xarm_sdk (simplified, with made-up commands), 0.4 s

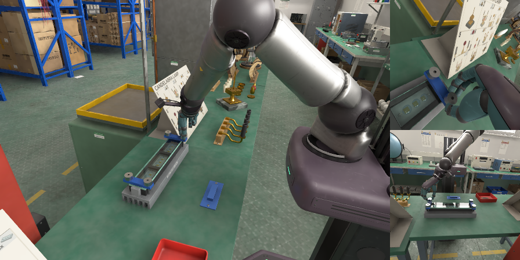R 518 -150 915, 0 0 -100, 43 -91 0, 20, tips 15 29 125, 24 65 126, 6 64 125, -10 40 66, -22 39 59. Base. Camera 258 587 1376, 24 -84 -49, -95 -30 4
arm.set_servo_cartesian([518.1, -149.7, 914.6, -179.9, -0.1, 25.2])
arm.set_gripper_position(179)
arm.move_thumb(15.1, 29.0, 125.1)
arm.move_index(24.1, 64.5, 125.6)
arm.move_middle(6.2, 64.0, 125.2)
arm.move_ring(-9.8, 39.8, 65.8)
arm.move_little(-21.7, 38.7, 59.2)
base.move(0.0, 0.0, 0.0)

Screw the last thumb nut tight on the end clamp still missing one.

arm.set_servo_cartesian([518.4, -151.0, 913.2, -180.0, 0.0, 12.9])
arm.set_gripper_position(31)
arm.move_thumb(16.0, 43.7, 120.5)
arm.move_index(23.3, 58.1, 123.9)
arm.move_middle(6.2, 59.2, 123.7)
arm.move_ring(-9.8, 40.8, 63.8)
arm.move_little(-20.7, 39.7, 57.2)
